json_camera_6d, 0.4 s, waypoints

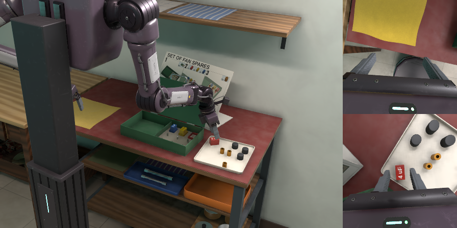R 193 85 1708, 29 81 51, 22 46 -86, 46. L -459 -39 1738, 9 67 74, 95 17 -27, 110. Base. Camera 1702, 3 -89 -46
{"right": {"position": [0.193, 0.085, 1.708], "rotation": [0.929, -0.367, 0.047, 0.225, 0.460, -0.859], "gripper": 0.046}, "left": {"position": [-0.459, -0.039, 1.738], "rotation": [0.311, -0.722, 0.618, 0.946, 0.173, -0.274], "gripper": 0.110}, "base": [0.000, 0.000, 0.000]}

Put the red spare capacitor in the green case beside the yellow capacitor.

{"right": {"position": [0.191, 0.110, 1.721], "rotation": [0.929, -0.366, 0.047, 0.225, 0.460, -0.859], "gripper": 0.046}, "left": {"position": [-0.459, -0.039, 1.738], "rotation": [0.311, -0.723, 0.617, 0.946, 0.172, -0.275], "gripper": 0.110}, "base": [0.000, 0.000, 0.000]}
